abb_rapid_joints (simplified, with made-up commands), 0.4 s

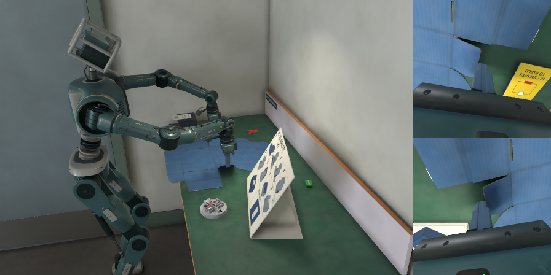R joints 71 22 -74 54 69 -88 31, 597 -194 61, 0 -2 -100, 1 100 -2, 0. L joints 88 21 -112 54 101 -71 31, 599 201 61, 0 2 -100, 0 100 2, 0. Torso joints 407. Base. Camera 292 -1763 944, 12 90 -42, 99 -16 -6
T_ROB_R: MoveAbsJ [71.0,21.6,-73.5,54.1,69.4,-87.8,31.3], v10, fine, tool0;
T_ROB_R: g_MoveTo 0.0;
T_ROB_L: MoveAbsJ [88.2,21.4,-112.4,54.0,101.5,-70.9,31.0], v10, fine, tool0;
T_ROB_L: g_MoveTo 0.0;
Set_torso [406.6];
Set_base [0.0,0.0,0.0];

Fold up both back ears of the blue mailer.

T_ROB_R: MoveAbsJ [69.8,23.6,-74.2,53.1,70.4,-85.1,28.5], v80, fine, tool0;
T_ROB_R: g_MoveTo 0.3;
T_ROB_L: MoveAbsJ [86.0,23.3,-111.9,52.6,101.2,-69.4,27.7], v80, fine, tool0;
T_ROB_L: g_MoveTo 0.3;
Set_base [-0.1,0.0,0.0];
